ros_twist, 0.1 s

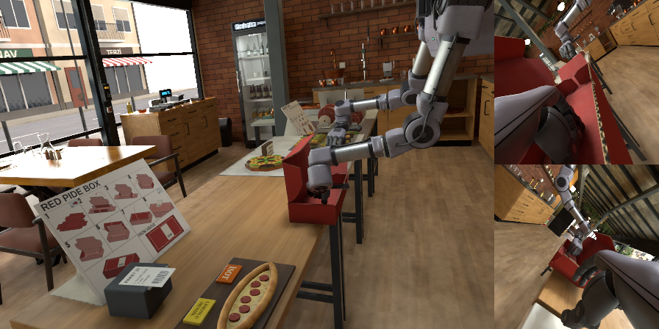R 414 -298 894, 13 38 -92, 9 91 39, 51, tips 15 13 125, 23 79 125, 5 79 125, -11 40 66, -27 37 60. L 437 66 814, 7 -30 -95, -19 93 -31, 0, tips 22 -44 80, 21 -50 125, 5 -44 75, -11 -40 66, -27 -37 59. Base. Camera 254 1302 1339, 34 -90 -27, -94 -32 -11

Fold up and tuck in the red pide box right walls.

right_twist: {linear: {x: 0.016, y: 0.020, z: -0.028}, angular: {x: 0.27, y: -0.09, z: 0.10}}
right_gripper: {position: 0.045}
right_thumb: {thumb_x: -0.011, thumb_y: -0.076, thumb_z: 0.000}
right_index: {index_x: 0.000, index_y: 0.034, index_z: 0.000}
right_middle: {middle_x: 0.000, middle_y: 0.048, middle_z: 0.010}
right_ring: {ring_x: 0.000, ring_y: 0.010, ring_z: 0.010}
right_little: {little_x: 0.000, little_y: 0.000, little_z: 0.000}
left_twist: {linear: {x: 0.000, y: 0.000, z: 0.000}, angular: {x: 0.00, y: 0.00, z: 0.00}}
left_gripper: {position: 0.000}
left_thumb: {thumb_x: 0.000, thumb_y: 0.000, thumb_z: 0.000}
left_index: {index_x: 0.000, index_y: 0.000, index_z: 0.000}
left_middle: {middle_x: 0.000, middle_y: 0.000, middle_z: 0.000}
left_ring: {ring_x: 0.000, ring_y: 0.000, ring_z: 0.000}
left_little: {little_x: 0.000, little_y: 0.000, little_z: 0.000}
cmd_vel: {linear: {x: 0.000, y: 0.000}, angular: {z: 0.00}}
